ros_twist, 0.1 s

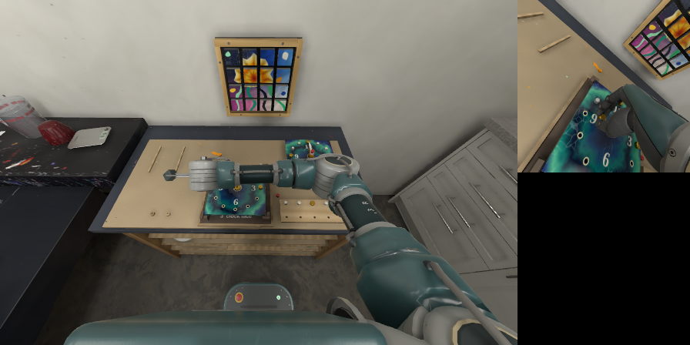R 472 149 898, -1 0 -100, 100 0 -1, 7, tips 15 36 125, 24 53 125, 6 62 125, -10 43 56, -22 42 51. Base. Head 0 54. Camera 127 0 1442, 59 0 -81, 0 -100 0

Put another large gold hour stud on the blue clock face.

twist: {linear: {x: 0.009, y: 0.066, z: -0.034}, angular: {x: 0.00, y: 0.00, z: 0.00}}
gripper: {position: 0.000}
thumb: {thumb_x: 0.000, thumb_y: 0.000, thumb_z: 0.000}
index: {index_x: 0.000, index_y: 0.000, index_z: 0.000}
middle: {middle_x: 0.000, middle_y: 0.000, middle_z: 0.000}
ring: {ring_x: 0.000, ring_y: 0.000, ring_z: 0.000}
little: {little_x: 0.000, little_y: 0.000, little_z: 0.000}
cmd_vel: {linear: {x: 0.000, y: 0.000}, angular: {z: 0.00}}
head: {pan: 0.00, tilt: 0.00}
